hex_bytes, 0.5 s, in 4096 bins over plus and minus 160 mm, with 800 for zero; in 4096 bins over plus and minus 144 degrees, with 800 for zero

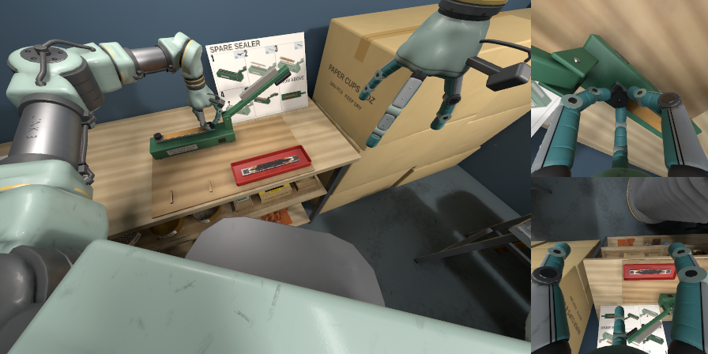R 239 214 283, 0 100 0, -98 0 21, 142, tips 0 -82 147, 71 41 147, -71 41 147. L -218 450 554, 0 100 0, 0 0 -100, 27, tips 0 21 146, 17 -13 146, -20 -9 146. Base. Camera 544, 0 83 56, 100 0 0

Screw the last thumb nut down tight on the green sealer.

80080080080080080000080080080080080080080080080082B87351080580165CB9F8008307FF8448037FD7E57D57FF800800800
